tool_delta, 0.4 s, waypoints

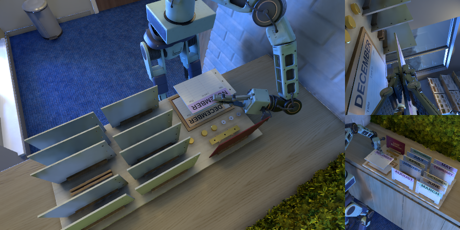R 194 586 404, -100 0 7, 0 -100 0, 3. Base. Camera 687, 2 87 49, 100 -3 0

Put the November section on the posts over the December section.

R518495503499500500497 B500500500
